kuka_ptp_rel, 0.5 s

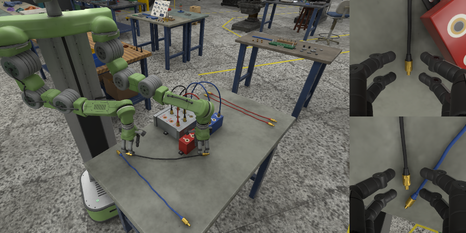R joints -48 1 75 21 42 -122 133, 404 161 69, -1 0 -100, 73 -68 -1, 36, tips 18 -26 146, 18 26 147, -18 26 147, -18 -26 147. L joints 30 31 48 13 36 -112 -13, 574 483 69, 0 2 -100, -94 34 0, 35, tips 19 26 146, 18 -26 146, -18 -26 147, -18 26 146. Torso joints 762. Base. Camera 1186 16 852, -71 36 -60, 46 89 -1

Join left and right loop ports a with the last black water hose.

R: PTP_REL {A1 -0.32, A2 2.42, A3 -8.26, A4 0.21, A5 -4.43, A6 8.14, A7 -4.17}
R: GRIP(0.0)
R: SET_thumb({thumb_x 0.0, thumb_y 21.4, thumb_z -9.5})
R: SET_index({index_x 0.0, index_y -30.1, index_z -14.3})
R: SET_middle({middle_x 0.0, middle_y -30.0, middle_z -14.3})
R: SET_ring({ring_x 0.0, ring_y 30.0, ring_z -14.3})
L: PTP_REL {A1 0.18, A2 0.52, A3 -7.22, A4 1.42, A5 -3.82, A6 8.08, A7 -2.77}
L: GRIP(0.0)
L: SET_thumb({thumb_x 0.0, thumb_y -20.9, thumb_z -9.5})
L: SET_index({index_x 0.0, index_y 28.5, index_z -14.3})
L: SET_middle({middle_x 0.0, middle_y 29.3, middle_z -14.3})
L: SET_ring({ring_x 0.0, ring_y -29.3, ring_z -14.3})
